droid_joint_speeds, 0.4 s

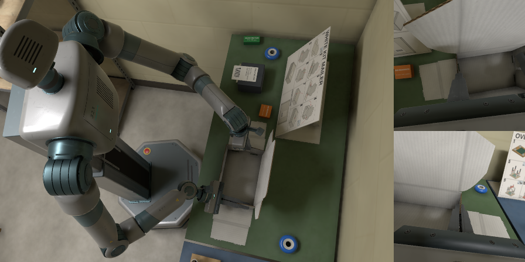R joints -8 23 -34 102 -47 -52 78, 534 -264 42, 86 -23 -45, -26 -97 0, 3. L joints 35 9 -56 89 31 -92 41, 565 -22 83, 13 -11 -98, -26 -96 7, 0. Torso joints 912. Camera 572 -473 1483, -15 36 -92, 98 -3 -17

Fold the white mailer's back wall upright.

[0.01, 0.00, 0.00, -0.01, 0.01, 0.00, -0.01, 0.96, -0.01, 0.00, 0.00, -0.01, 0.00, 0.01, 0.00, 1.00, -0.001]
